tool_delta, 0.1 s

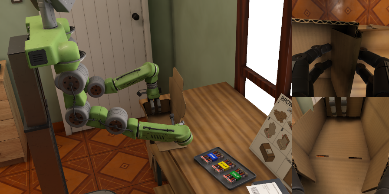R 26 1033 1597, -25 41 88, 96 0 28, 126, tips 18 -89 137, 18 87 139, -18 82 142, -18 -82 141. L -35 1035 1810, 3 100 0, -21 0 98, 33, tips 18 25 146, 18 -24 146, -18 -24 146, -18 24 146. Base. Camera 1842, -4 46 89, 100 8 0

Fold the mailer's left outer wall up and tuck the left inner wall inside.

R500500500t500501500i500500500m500499500r500500500 L496497485500485500508t500506500i500497500m500493500r500504500 B500500500
